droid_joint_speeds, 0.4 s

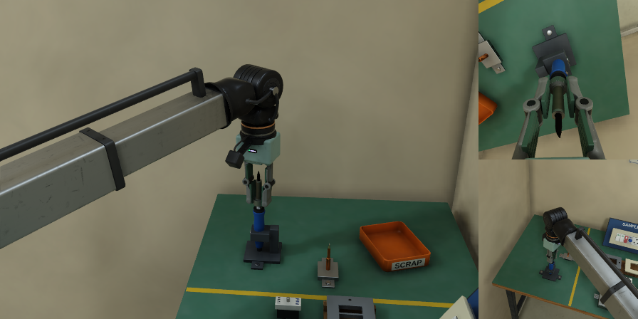R joints 40 97 194 195 0 -97 -21, 692 -546 937, 0 0 -100, 33 94 0, 19. Torso joints 573. Camera -247 -640 1459, 90 13 -42, 13 -99 -3

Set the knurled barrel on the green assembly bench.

[0.00, 0.03, 0.001, 0.001, 0.00, -0.03, 0.00, 1.00, 0.000]
